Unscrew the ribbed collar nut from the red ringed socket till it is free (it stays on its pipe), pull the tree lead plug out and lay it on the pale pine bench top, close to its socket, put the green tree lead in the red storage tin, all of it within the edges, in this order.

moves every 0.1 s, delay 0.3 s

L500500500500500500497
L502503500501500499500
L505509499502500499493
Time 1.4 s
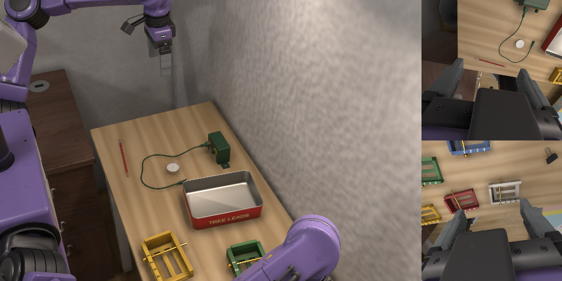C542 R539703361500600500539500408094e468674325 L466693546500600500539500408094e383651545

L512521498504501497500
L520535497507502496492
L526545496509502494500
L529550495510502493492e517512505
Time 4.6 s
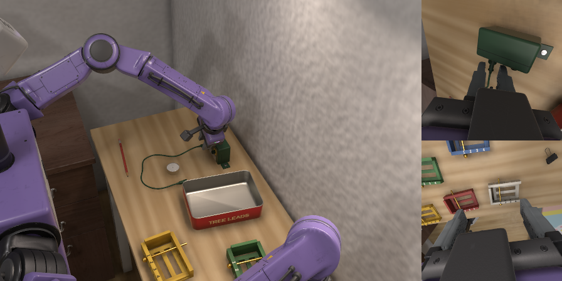C542 R540703361500600500539500408094e468674325 L499756532483590541534544417023e433673525

hold
hold
hold
L500500501500500500477
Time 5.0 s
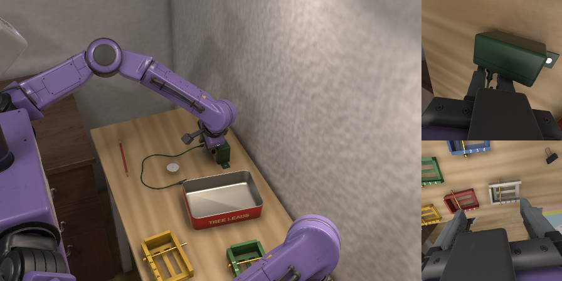C542 R539703361500600500539500408094e468674325 L499759534483590541534544417023e433674525

hold
hold
hold
hold
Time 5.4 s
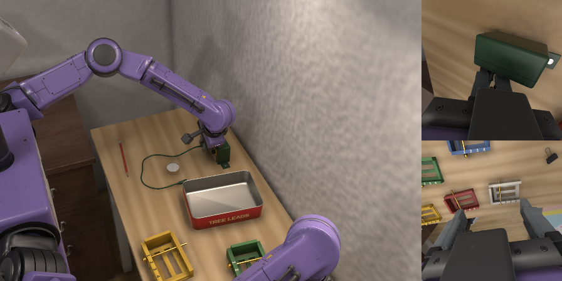C542 R539702361500600500539500408094e468674325 L499759534483590541534544417015e433674525

hold
L500501499496500498500
L500501499491500496500
L500501499485500494500
L500501498481500493500
L500501498478500492500
L501501498478500491500e476509532
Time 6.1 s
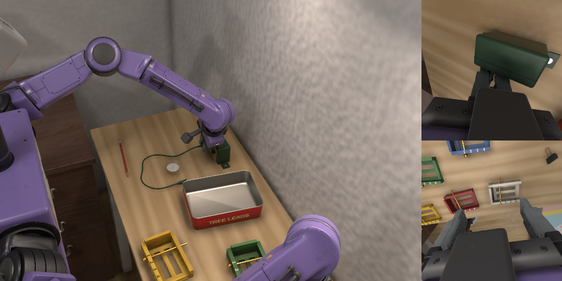C542 R539703361500600500539500408094e468674325 L499759534486592536535539415015e431674529

L501501498478500491500
L501501498478499491500
L501501498478500492500
L501500498478500492500
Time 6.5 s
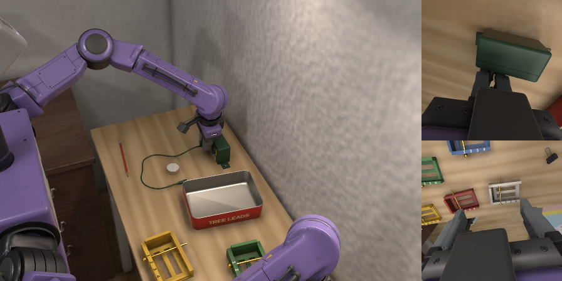C542 R539703361500600500539500408094e468674325 L499759533496599512537513408015e423676539

L501500498480500492500
L501500499483499493510
L500500499489500496506
L500500500496500499500
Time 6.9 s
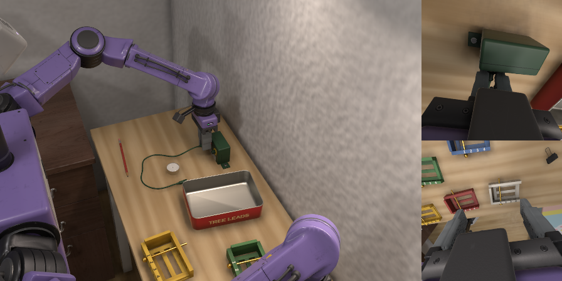C542 R539702361500600500539500408094e468674325 L499759533506599485537484409015e415681547

L499499501506500503500
L499498501515500506497e512490489
L499496502521500508500
L500495500522500508500
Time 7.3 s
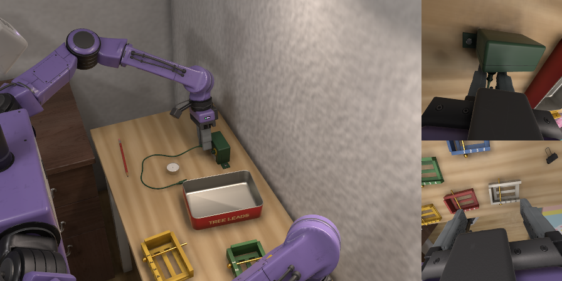C542 R539703361500600500539500408094e468674325 L500759533511596474536472411021e414682549

L501496498516500506500
L502498495
L502503495
L502507495500500500500
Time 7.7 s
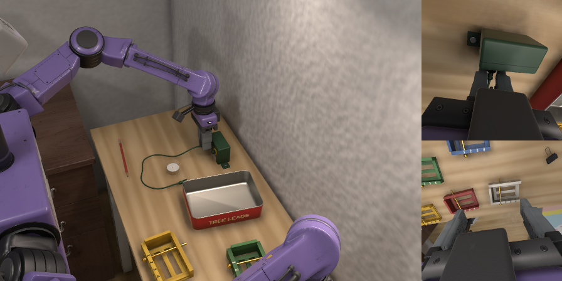C542 R539703361500600500539500408094e468674325 L499758533502600496538496408018e419677543

L502511495
L501513496
R501501498 L500510501
L498505507
